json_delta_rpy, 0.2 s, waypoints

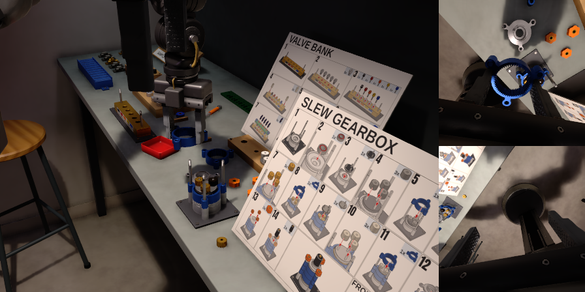R 366 -18 444, 0 0 -100, -25 -97 0, 110. L 385 432 145, 0 -1 -100, 88 -48 0, 58. Camera 385 -447 567, 7 89 -46, 100 -9 -1

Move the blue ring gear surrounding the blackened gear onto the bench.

{"right": {"position": {"x": 0.5, "y": -0.8, "z": -0.1}}, "left": {"position": {"x": -24.6, "y": 45.4, "z": -24.3}, "rotation": {"roll": 0.3, "pitch": -0.4, "yaw": -9.0}, "grip": 0.47}}
